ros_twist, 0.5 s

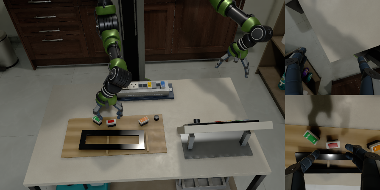R 513 -460 881, 2 0 -100, 38 93 1, 65, tips 0 -42 146, 12 40 146, -12 40 146. L 659 170 957, 0 0 -100, -86 -51 0, 126, tips 0 75 145, 12 -74 147, -12 -74 147. Base. Camera 1206 -717 1762, -59 37 -72, 55 83 -2

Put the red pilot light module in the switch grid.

right_twist: {linear: {x: 0.000, y: 0.001, z: -0.016}, angular: {x: 0.00, y: 0.01, z: 0.00}}
right_gripper: {position: 0.065}
right_thumb: {thumb_x: 0.000, thumb_y: 0.000, thumb_z: 0.000}
right_index: {index_x: 0.000, index_y: 0.000, index_z: 0.000}
right_middle: {middle_x: 0.000, middle_y: 0.000, middle_z: 0.000}
left_twist: {linear: {x: -0.001, y: 0.000, z: 0.001}, angular: {x: 0.00, y: 0.00, z: 0.00}}
left_gripper: {position: 0.126}
left_thumb: {thumb_x: 0.000, thumb_y: 0.000, thumb_z: 0.000}
left_index: {index_x: 0.000, index_y: 0.000, index_z: 0.000}
left_middle: {middle_x: 0.000, middle_y: 0.000, middle_z: 0.000}
cmd_vel: {linear: {x: 0.000, y: 0.000}, angular: {z: 0.000}}
